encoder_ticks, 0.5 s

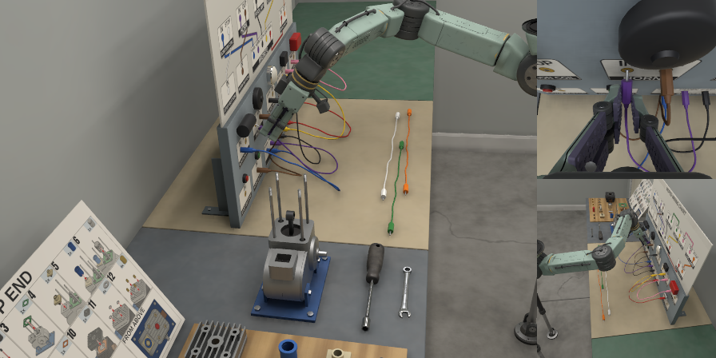R joints 21 106 -87 89 75 -81 70, 861 227 157, 56 0 -83, -1 -100 0, 11. Torso joints 610. Base. Camera 513 1501 812, 24 -82 -52, -97 -23 -8
2290,3256,1058,3056,2897,1126,2847,11,610,0,0,2048

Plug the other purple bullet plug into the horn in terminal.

2318,3266,1061,3121,2839,1149,2887,0,611,0,0,2048
